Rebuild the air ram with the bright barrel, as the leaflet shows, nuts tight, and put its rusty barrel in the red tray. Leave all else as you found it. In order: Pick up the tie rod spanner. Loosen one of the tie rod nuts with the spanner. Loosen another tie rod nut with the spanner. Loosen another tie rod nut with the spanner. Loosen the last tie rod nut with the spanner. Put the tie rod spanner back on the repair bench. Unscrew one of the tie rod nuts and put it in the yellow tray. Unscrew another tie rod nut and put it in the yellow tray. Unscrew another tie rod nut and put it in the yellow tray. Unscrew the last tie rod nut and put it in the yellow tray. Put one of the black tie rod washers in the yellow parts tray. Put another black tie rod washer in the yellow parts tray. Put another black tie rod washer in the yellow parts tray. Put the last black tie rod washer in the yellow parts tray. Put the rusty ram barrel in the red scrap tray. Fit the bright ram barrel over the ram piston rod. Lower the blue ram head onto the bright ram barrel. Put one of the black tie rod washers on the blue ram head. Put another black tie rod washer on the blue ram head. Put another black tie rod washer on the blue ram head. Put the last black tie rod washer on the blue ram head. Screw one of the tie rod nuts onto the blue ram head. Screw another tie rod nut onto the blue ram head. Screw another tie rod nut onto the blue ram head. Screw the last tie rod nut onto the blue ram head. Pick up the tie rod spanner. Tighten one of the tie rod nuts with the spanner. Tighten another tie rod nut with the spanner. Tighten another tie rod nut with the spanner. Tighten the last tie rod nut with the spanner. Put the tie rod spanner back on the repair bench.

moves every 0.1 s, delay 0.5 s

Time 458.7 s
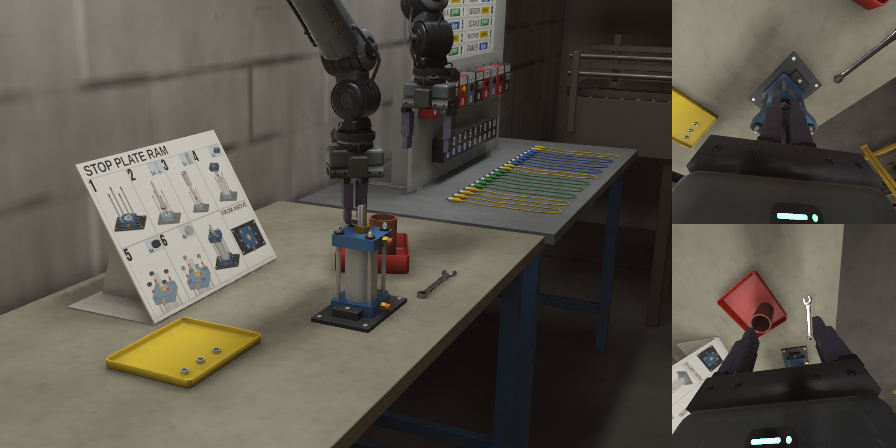C515 R546579687500600500590500457076e591466728 L509601627500600500600500505013e480482581

L500500500500559500500
L500500500500555500510
L500500500500534500508
hold
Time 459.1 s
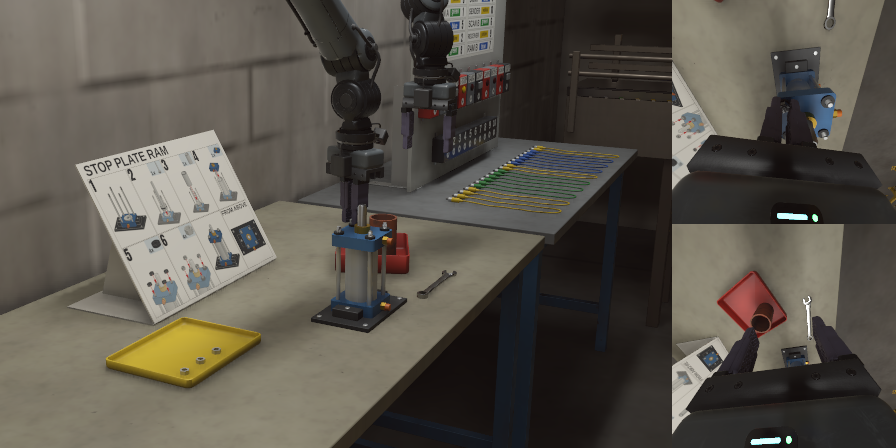C515 R546579687500600500590500457076e591466728 L509601627500600500566500425013e480482581

hold
hold
hold
L500500500500500500500
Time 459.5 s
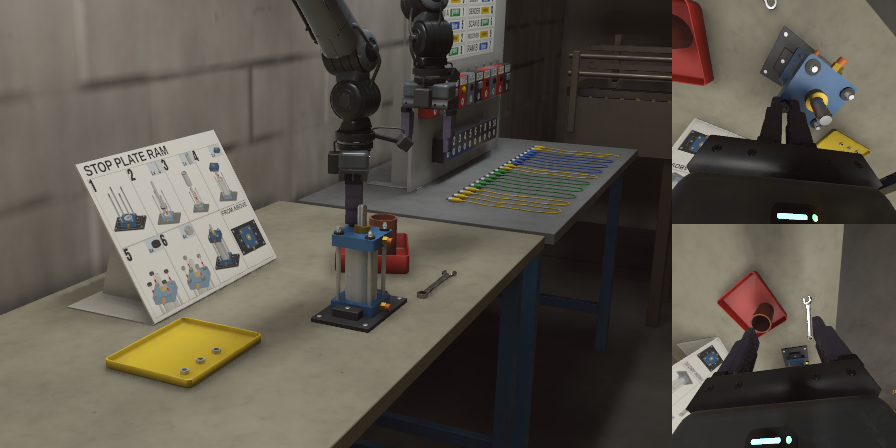C515 R546579687500600500590500457076e591466728 L509601627500600500485500401013e481477584

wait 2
L500500500500475500500
L500500500500450500500
L500501500500442500500
L500501500500442500500
L500500500500442501500
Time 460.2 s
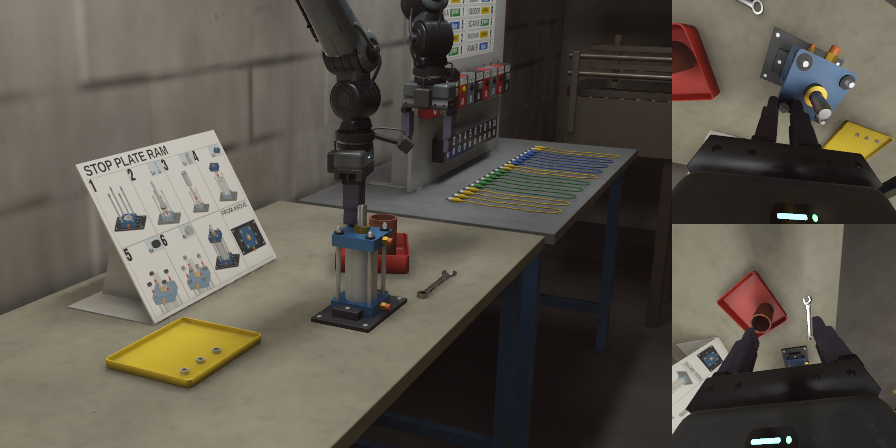C515 R546579687500600500590500457076e591466728 L509601628500600500475500403021e481476585

L500500500500442501500
L500500500500442500500
L500500500500442500500
L500500500500442500500
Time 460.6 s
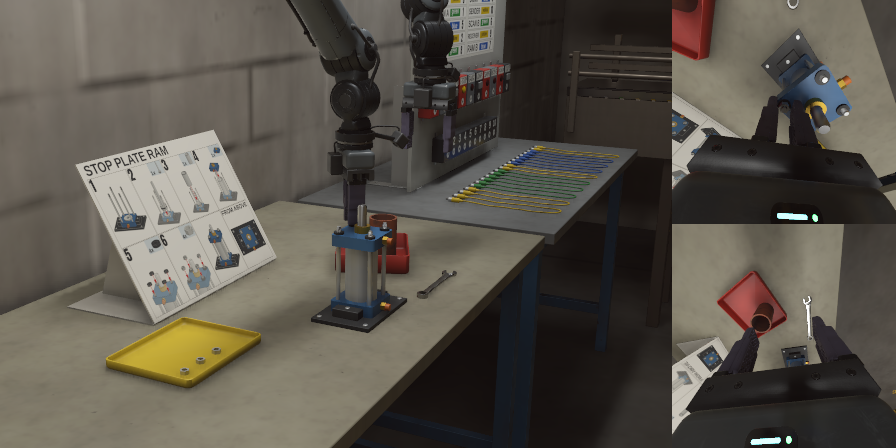C515 R546579687500600500590500457076e591466728 L509601628500600500534500406021e480483580

L500501500500441500500
L500501500500441501500
L501500500500442501500
L500500500500442500500
